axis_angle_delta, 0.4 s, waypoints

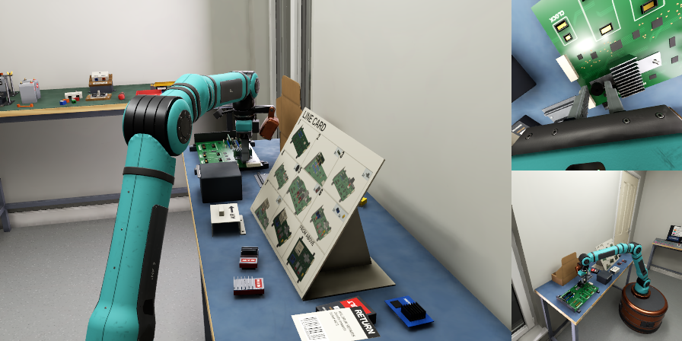R 258 827 907, 0 0 -100, -4 100 0, 29. Base. Camera 399 -696 1422, -7 94 -35, 100 6 -2

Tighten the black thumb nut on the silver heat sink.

position: 0.0 0.0 0.0; rotation: 0.00 0.00 1.00 60.5
base: 0.0 -0.1 0.0
